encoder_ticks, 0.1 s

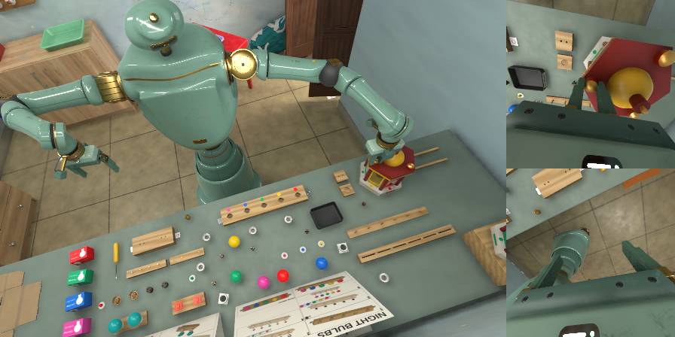R joints 132 76 -110 132 -113 117 -164, 338 -319 309, -1 0 -100, 0 -100 0, 110. L joints 46 79 -36 63 115 -109 -160, 389 675 178, 0 1 -100, -9 100 1, 23. Torso joints 336. Base. Camera 858 261 1042, -51 -4 -86, 11 99 -11
3548,2917,794,3550,757,3378,178,110,2574,2951,1637,2766,3361,812,224,23,336,0,0,2048

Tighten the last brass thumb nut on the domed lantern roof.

3548,2918,794,3550,757,3378,177,110,2573,2953,1636,2770,3363,812,232,38,336,0,0,2048
